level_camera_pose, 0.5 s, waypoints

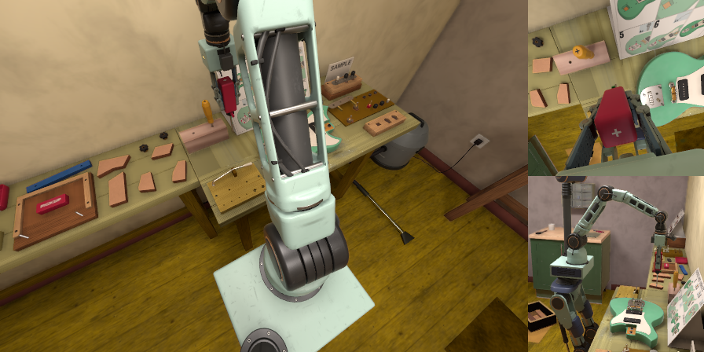R -120 436 591, 0 100 0, 88 0 48, 41. Base. Camera 670, 0 83 55, 100 0 0
R470609398500600500588500548041 B500500500

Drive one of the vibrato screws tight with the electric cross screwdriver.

R499612392500600500588500548032
